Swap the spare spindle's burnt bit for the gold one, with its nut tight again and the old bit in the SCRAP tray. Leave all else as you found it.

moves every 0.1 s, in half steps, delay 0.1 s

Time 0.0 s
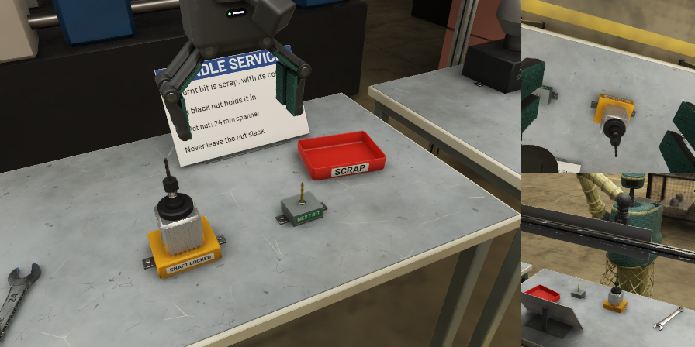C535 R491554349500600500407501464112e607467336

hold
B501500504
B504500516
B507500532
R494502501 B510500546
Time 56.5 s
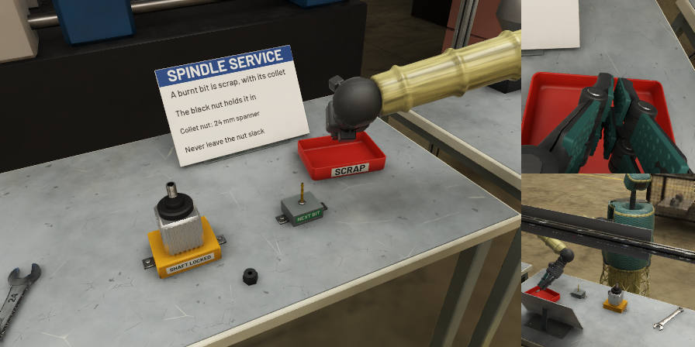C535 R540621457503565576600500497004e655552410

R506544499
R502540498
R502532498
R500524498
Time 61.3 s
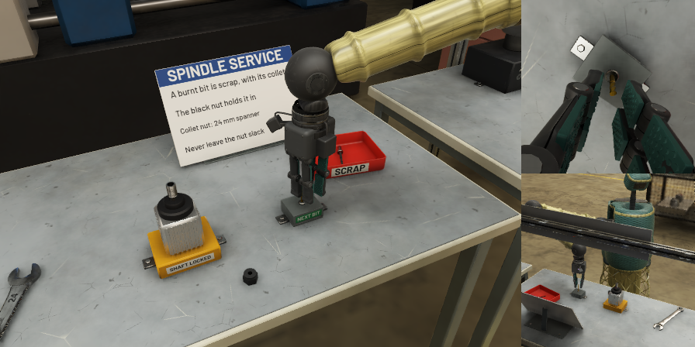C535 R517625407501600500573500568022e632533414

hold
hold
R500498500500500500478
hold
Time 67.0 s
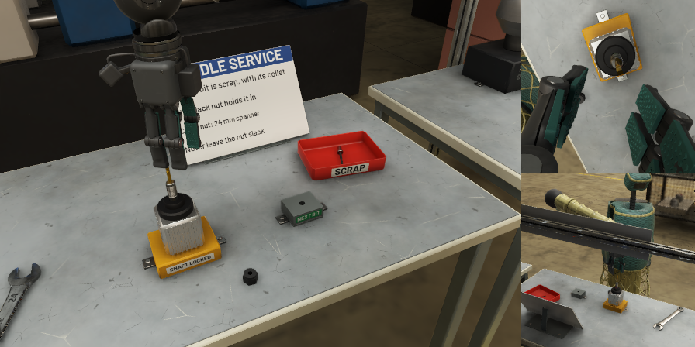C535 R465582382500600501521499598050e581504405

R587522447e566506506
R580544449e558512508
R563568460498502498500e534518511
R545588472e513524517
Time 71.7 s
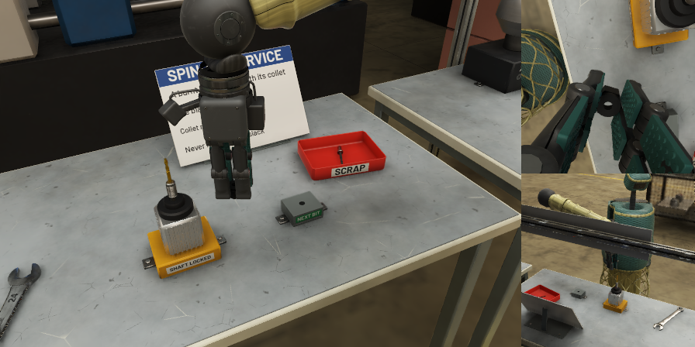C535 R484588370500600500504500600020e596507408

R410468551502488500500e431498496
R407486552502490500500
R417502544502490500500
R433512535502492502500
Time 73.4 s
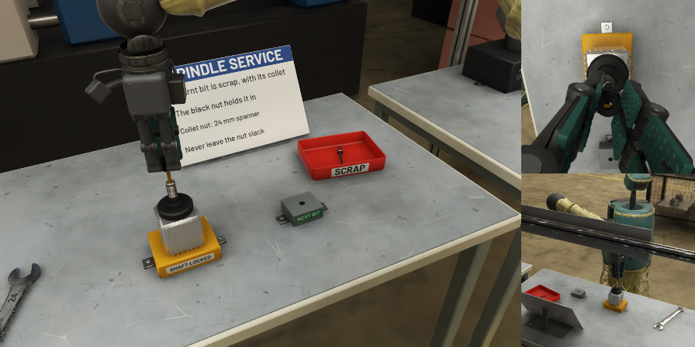C535 R457589386500600500492500600020e574510408

hold
R500512498
R500526498
R500532500
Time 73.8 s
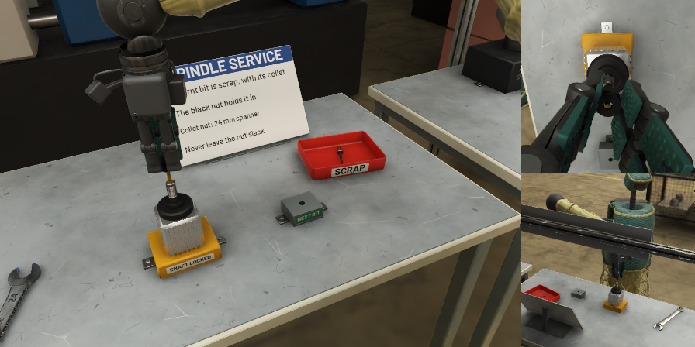C535 R457590385500600500492500600020e573511408

R500528500
R500522498
R500516498
R500512500
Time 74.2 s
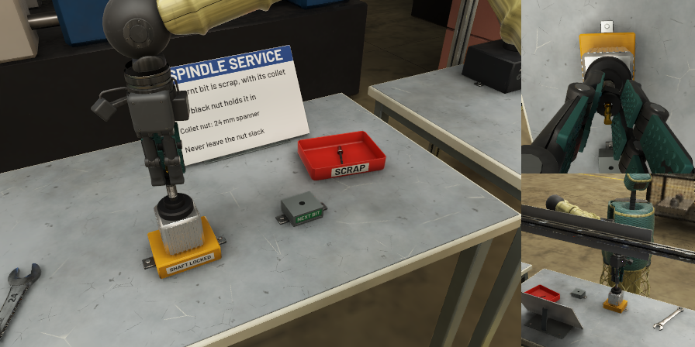C535 R457596385500600500492500600020e572512409

R500512500
hold
hold
R500504500500526500500
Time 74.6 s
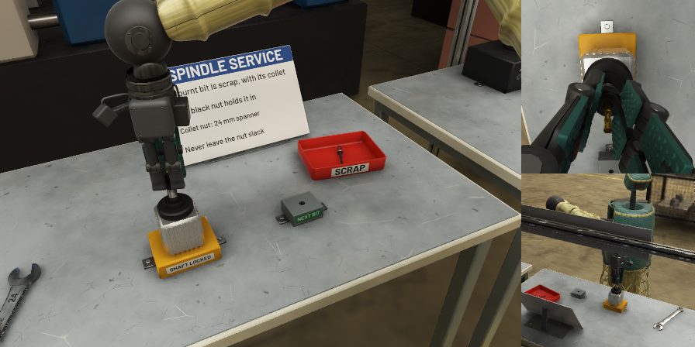C535 R457598385500600500492500600020e572513409

R500504500500556500500e496486491
R500504500500580498500
R500504500498598500500
R500504498498606500500e494462472
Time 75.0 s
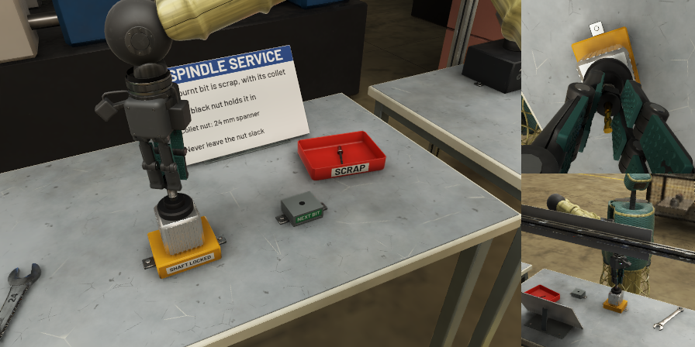C535 R457598385500600500528500596020e571509407

R500504498498606498500
R500504498498606498500e488458467
R500504498498608500500
R500504498498606500500
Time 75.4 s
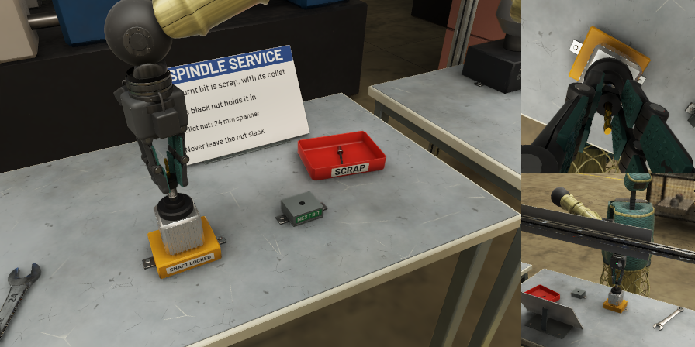C535 R457598385500600500588500548020e570500400

R500504498498606498500e482456458
R500504498498608498500
R500504498498608500500
R500504498498606498500e476454446
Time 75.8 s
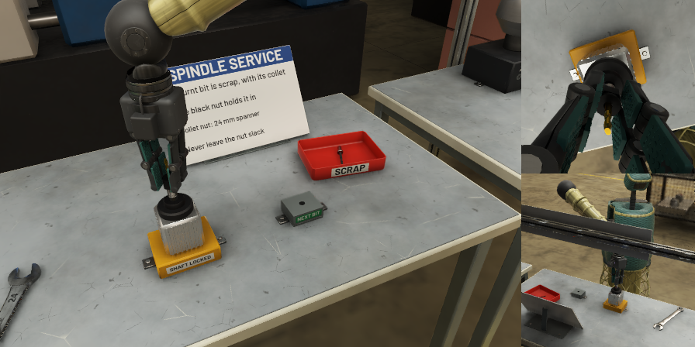C535 R457598385499600500596501471020e567490391

R500504498498606498500
R500504498498606498500
R500504498498606498500e467458434
R500502498498608498500
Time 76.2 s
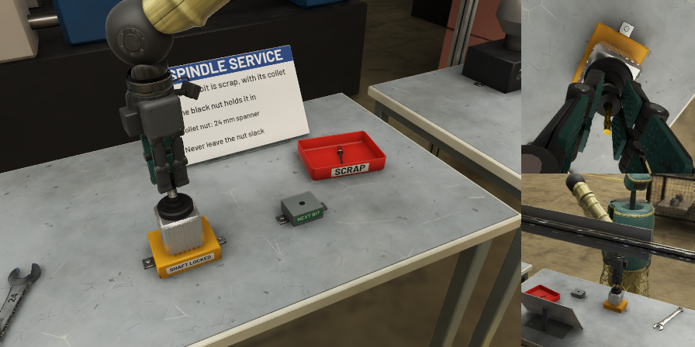C535 R457598385499600500546501411020e561479378

R500502498498608500500
R500502498498606498500
R500502498498606498500e454472425
R500502498498608500500
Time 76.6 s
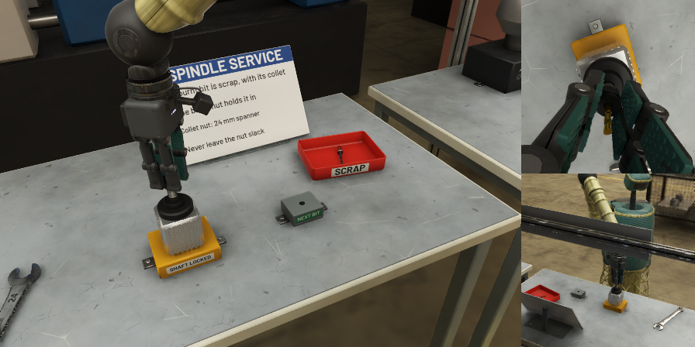C535 R457598385499600500469500405020e553471361

R500502498498608500500
R500502498498606498500
R500502498498606498500e449490422
R500502500500606500500
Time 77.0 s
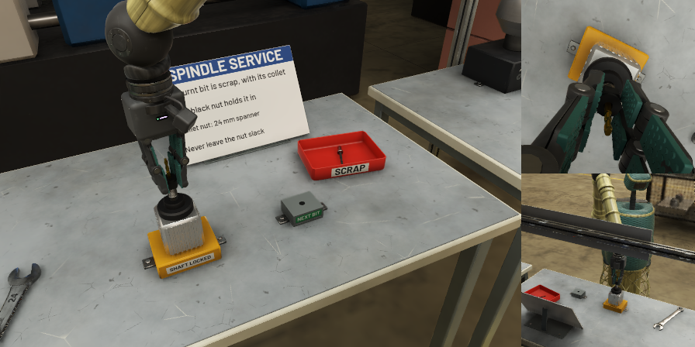C535 R457598385499600500410500456020e543466344

R500502500500606498500
R500502500498606498500
R500502500500604500500
R500502500500600498500e450514428
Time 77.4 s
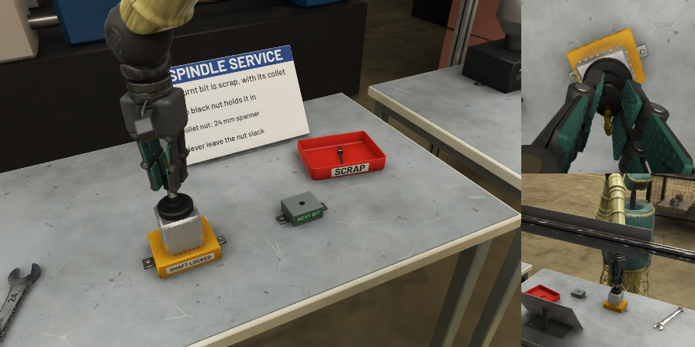C535 R457597385499600500406499534020e532466327

R500502500500594498500e473510464
R500502500500592500500e492502490
R500502500498592500500e496502497
R500500500498590500500e496502497
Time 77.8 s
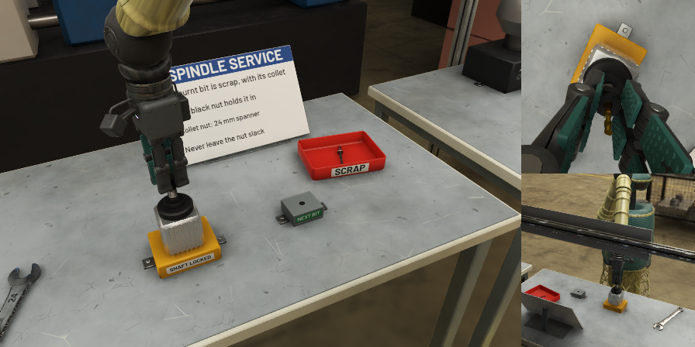C535 R457597385499600500452499588020e526467318

R500500500498590500500e501500504
R500500500498588500500e499500504
R500500500498574500500e503500507
R500500500498554500500e507498514
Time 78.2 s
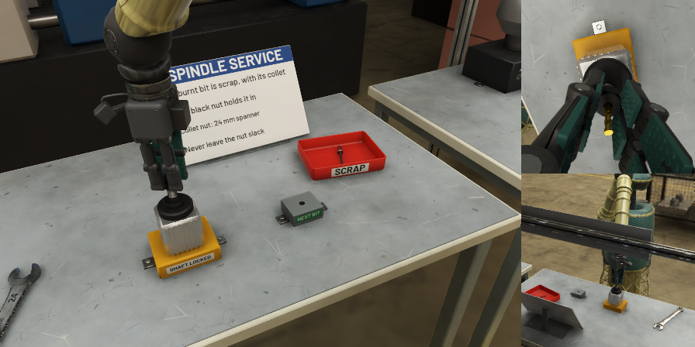C535 R457598385500600501518499598020e525468316

R500500500498530500500
hold
hold
hold
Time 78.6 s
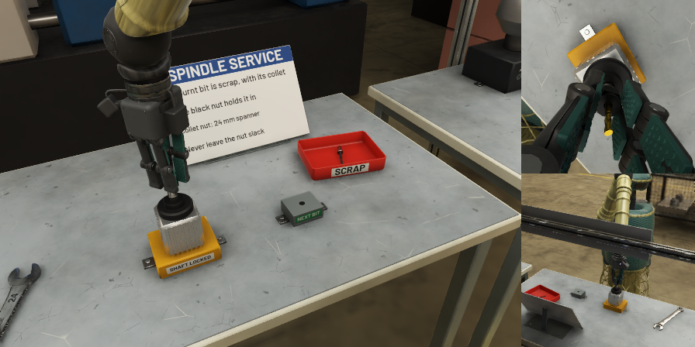C535 R457598385500600501543499590020e526468317

R500500500498500502516
hold
R500500500500500500500
R500500498
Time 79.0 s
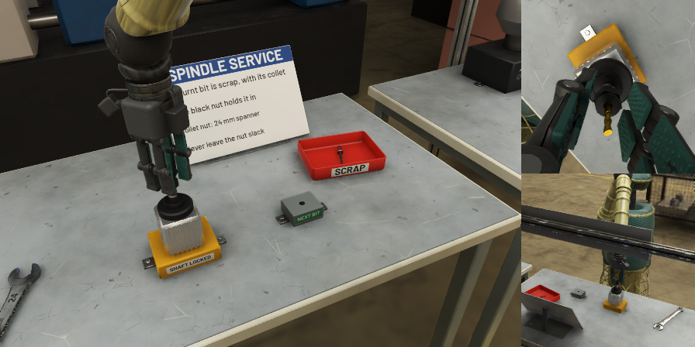C535 R457598385499600500543500590036e526468318

hold
R500500498500480500500e514496521
R500500500500450500500
R500500502500424500500
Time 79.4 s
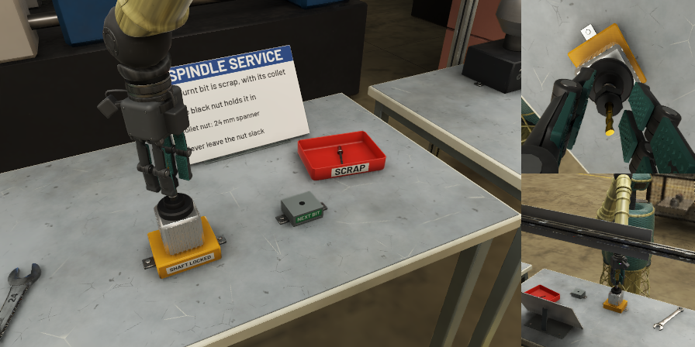C535 R457598385500600500538500593036e527467319

R500500500500408500500e548492573
R500500498500398500500
R500498500500398500500
R500498500500396500500e552506584
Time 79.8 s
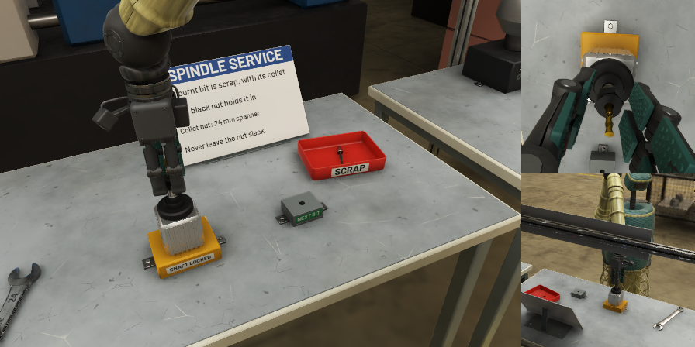C535 R457598385500600500473500596036e537466333

R500500498500398500500
R500500500500396500500
R500500500500396500500e548522584
R498500498500398500500
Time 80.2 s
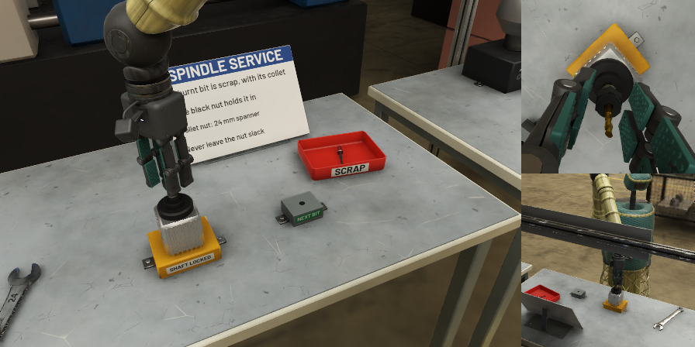C535 R457598385500600500413500549036e547468350

R500500500500398500500
R500500500500396500500e540534582
R500500498500396500500
R500500500500398502500
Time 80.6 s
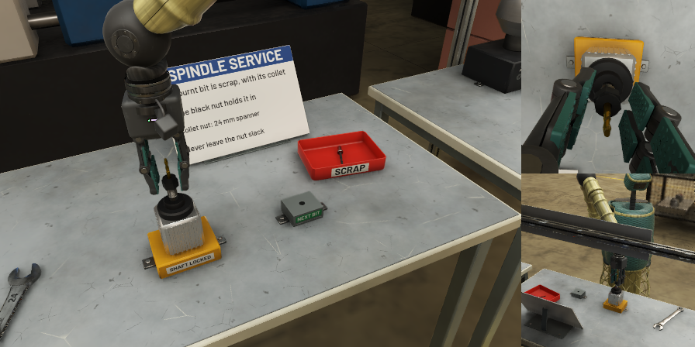C535 R457598385500600501404500473036e556474368

R500500500500398500500e534546570
R498500498500396500500
R498500500500396500500
R500500500500396500500e525550558
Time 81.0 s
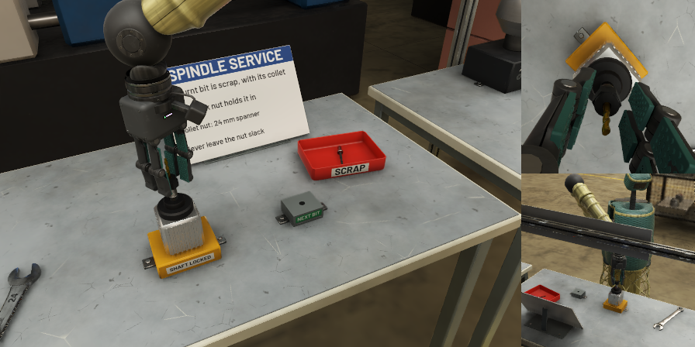C535 R457598385500600500450500413036e563483383

R500500498500396500500
R500500500500396500500e518550551
R500500500500398500500
R500502498500398500500e513548544
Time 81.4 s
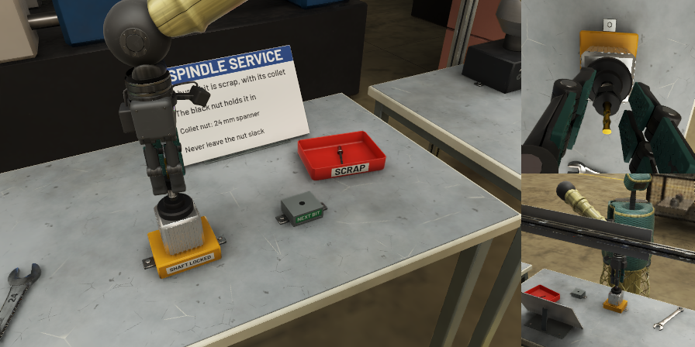C535 R457598385500600500526500403036e568494395

R500502498500398502500
R500500500500396502500
R500500500500396500500e508544532
R498500498502396500500
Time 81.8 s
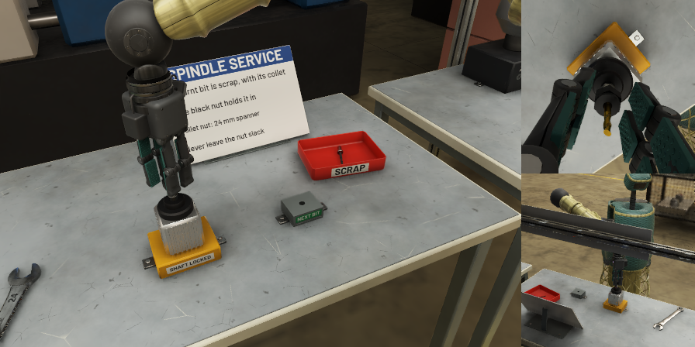C535 R457598385500600500586500450036e570504403

R498500500502396500500e506542528
R500500500500398500500
R500502500500398500500
R500500498500396500500e504538521
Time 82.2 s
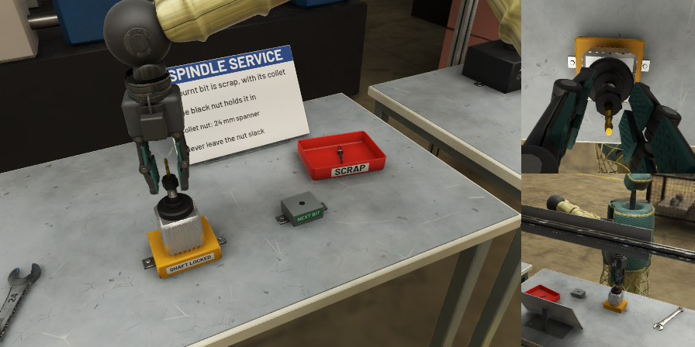C535 R457598385500600500597500525036e572513409

R500500498500396500500
R500500500500414502500
R498500500500440502500
R500500498500468500500e498514508
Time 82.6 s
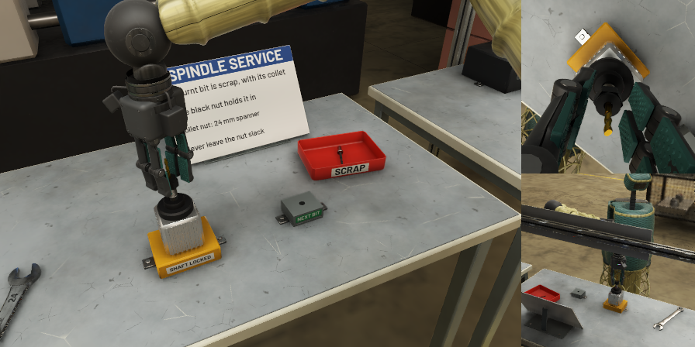C535 R457598385500600500555500583036e572520413

hold
R500500500500498500500
R500502500500500500464
hold
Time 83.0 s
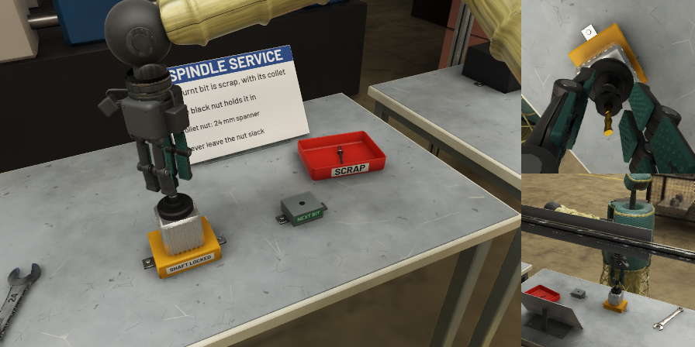C535 R457598385500600500542500591036e572521414

hold
hold
hold
hold
R500498498500526500500
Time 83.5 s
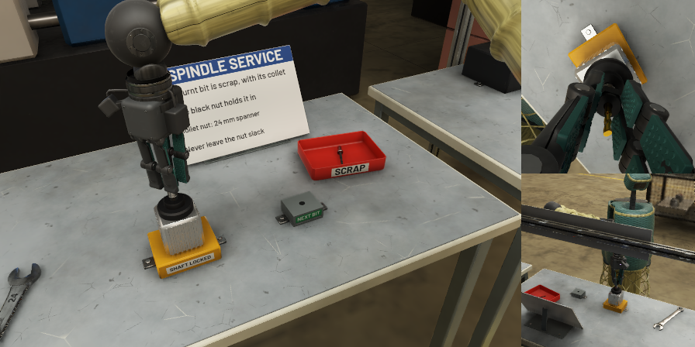C535 R457598385500600500542500591020e572521414

R500498498500554500500
R500498498500578500500e497476487
R498498498500596498500
R498498498500602498500e496466481
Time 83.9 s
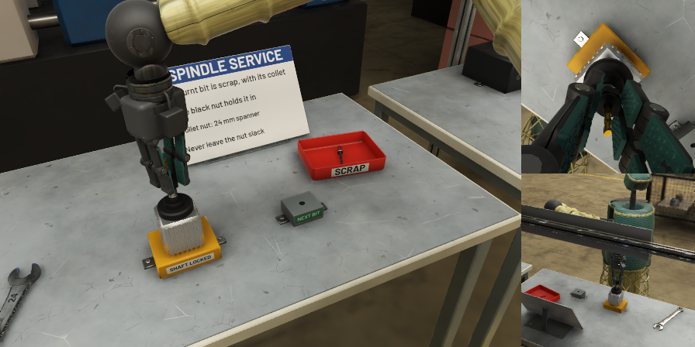C535 R457598385500600500572500570020e572518412

R498498498500604500500
R500498498498604500500
R500498498498602500500e493462474
R498498498498602500500
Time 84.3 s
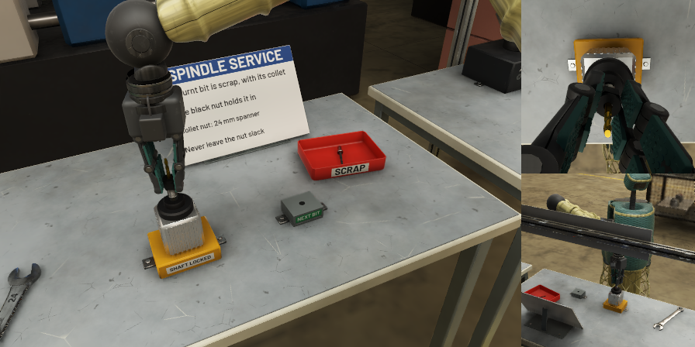C535 R457598385499600500600501499020e571509407

R498498498498604500500e492462472
R498498498498604498500
R498498498498604500500e488460467
R498498498498604500500
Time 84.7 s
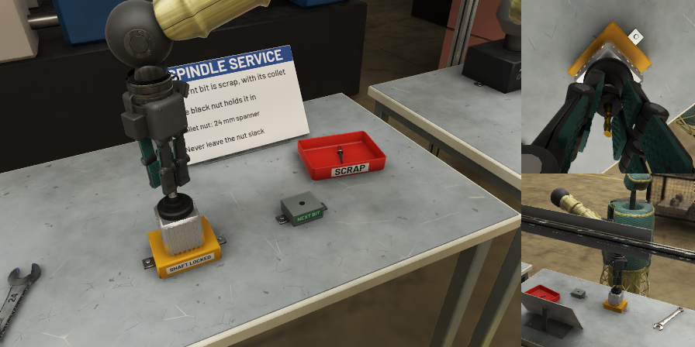C535 R457598385499600500571501429020e570501401

R498498498498604500500e486456460
R498498498498604500500
R498498498498602500500e481456453
R499498496498602500500
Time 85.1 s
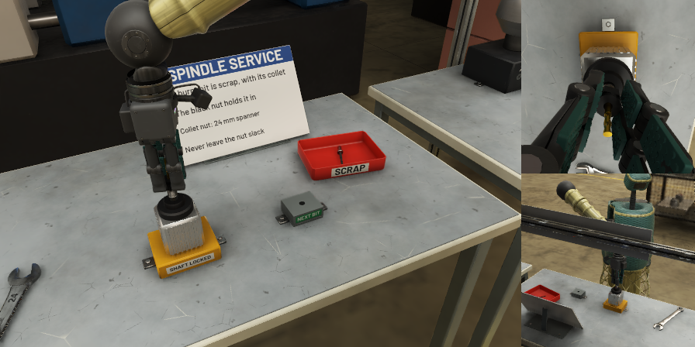C535 R457598385499600501500501400020e567491392

R499498496498604500500e476456446
R499498496498604500500
R498498498498602500500
R498498498498604500500e470462437
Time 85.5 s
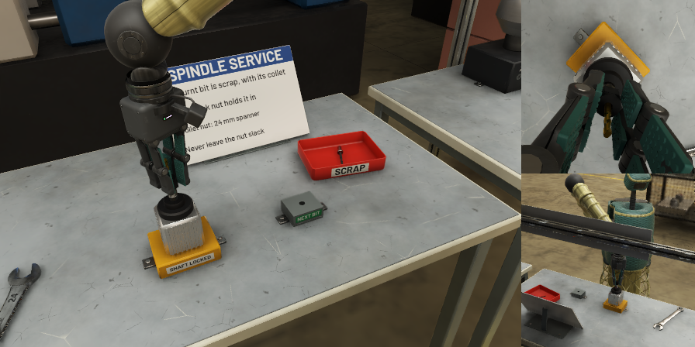C535 R457598385500600501430501428020e561480379

R498498498498604500500
R498498498498604500500
R499498496498604500500e462468427
R499500496500602500500
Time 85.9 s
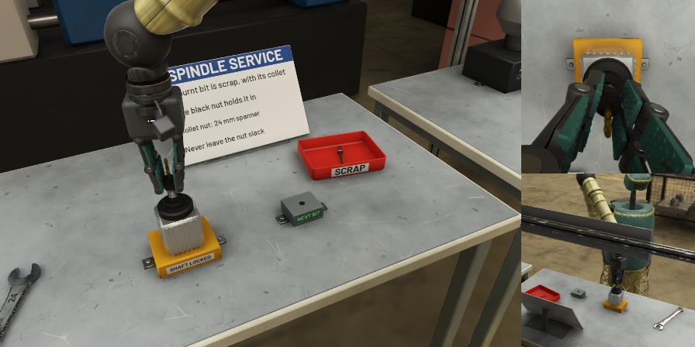C535 R457598385500600500400500499020e554472364

R500500498500602500500e459476424
R498500498500604500500
R498500498500602500500
R498500498500602500500e453492423
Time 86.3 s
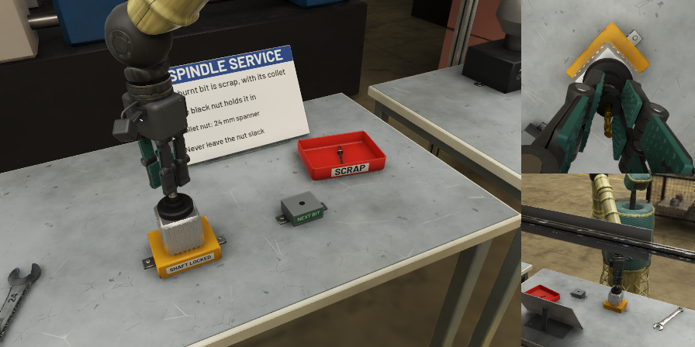C535 R457598385500600500428500570020e545467347

R500500498498604500500
R500500498498602500500
R500500498500600498500e449506422
R500500498500580498500
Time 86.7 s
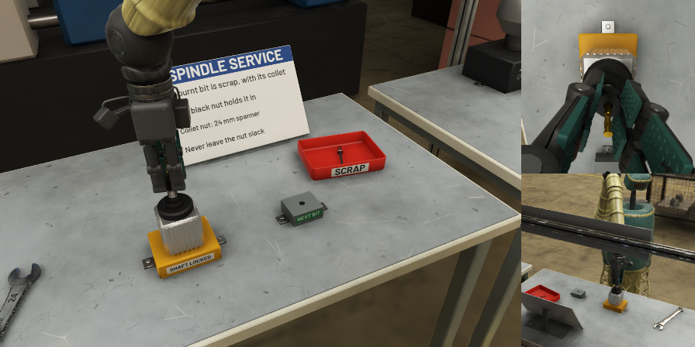C535 R457598385499600500498500600020e534466330

R500500498498558500500
R500500498500532500500
hold
hold
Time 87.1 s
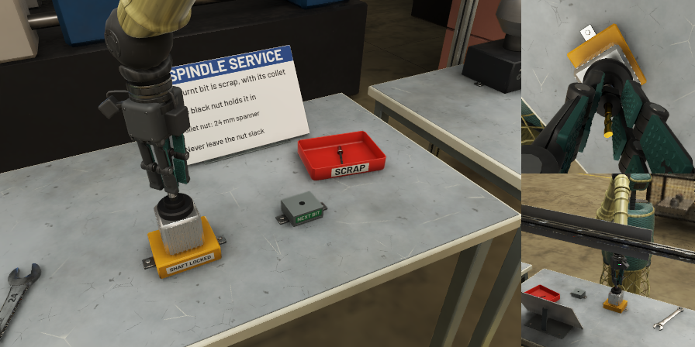C535 R457598385499600501543500590020e527467319

R500498498498498500516
hold
hold
R500500500
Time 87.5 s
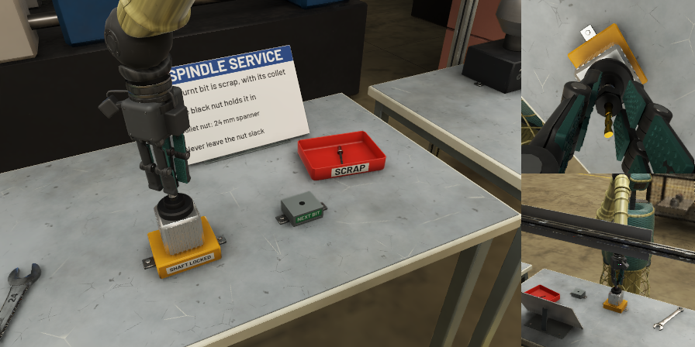C535 R457598385500600500543500590034e528467320

R500500500500494500500
R500500500500470500500
R500500500502440500500
R500500500500416500500e542492564
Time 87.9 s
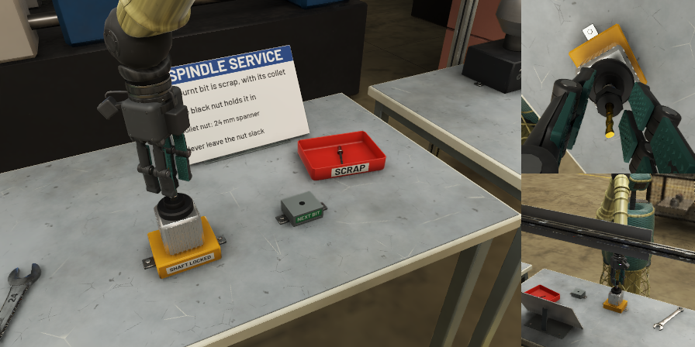C535 R457598385500600500534500594036e529467322

R500500500500402500500
R500500500500398500500e552498582
R500500498500398500500
R500500500500396500500e550510584
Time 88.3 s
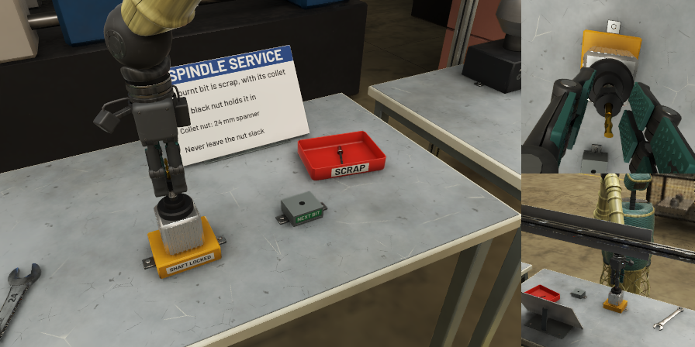C535 R457598385500600500466500594036e538466337

R500500500500396500500
R500498500500398500500e548520582
R500500498500398500500
R498500500500396502500
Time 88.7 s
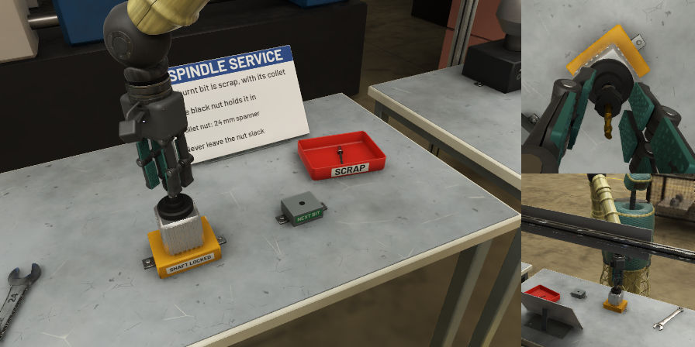C535 R457598385500600500409500542036e549469354

R498500500500396502500e543534580
R500500500500398500500
R502500500500398500500e536540575
R500500498500396500500
